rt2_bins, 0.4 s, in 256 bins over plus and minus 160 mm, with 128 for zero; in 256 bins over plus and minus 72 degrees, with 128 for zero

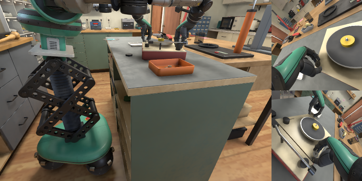R 621 -280 931, -1 0 -100, 18 98 0, 21, tips 15 28 125, 24 64 126, 6 64 126, -10 40 66, -22 39 59. L 542 -28 933, 0 1 -100, -95 -30 0, 22, tips 16 -27 125, 24 -64 125, 6 -64 126, -10 -40 66, -21 -40 59. Base. Camera 72 -900 1057, 37 80 -47, 91 -41 1

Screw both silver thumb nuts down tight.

0 128 128 128 127 128 121 248 130 148 119 127 120 124 127 120 124 128 128 125 129 128 127 128 128 128 127 129 121 243 129 119 125 127 132 127 128 132 126 128 128 127 128 128 127 128 128 128
